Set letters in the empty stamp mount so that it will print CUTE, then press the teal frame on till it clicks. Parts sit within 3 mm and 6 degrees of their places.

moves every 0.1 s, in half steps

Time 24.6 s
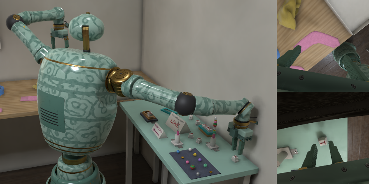C521 R615696575500600500540500408026e548627551 L379627756499600499580500440110e333576700

R502544501
R502534501
R501524498
R498516499
R498510499
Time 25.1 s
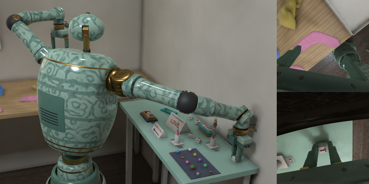C521 R616704576500600500539499408026e550627553 L379627756499600499580500440110e333576700

R500504500500500500486
hold
hold
hold
R499480497
R493456502500498500504
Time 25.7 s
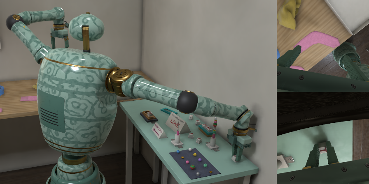C521 R616703576500600499539499408019e550627553 L379627756499600499580500440110e333576700

R467428519502486501500
R437410535502474501500
R418416549499464502500
R409436561499458502500
R405458577499456502500
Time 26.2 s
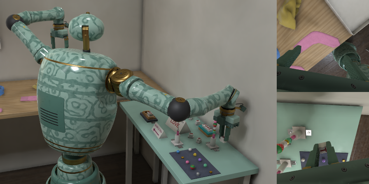C521 R601684584501600500558499418019e540630542 L379627756499600500580500440110e333576700

R405476587501458503500
R407490594500458504500e511494511
R412502598500458504500e522494521
R416510604501458503500e534486535
R418512605501458503500e543478549
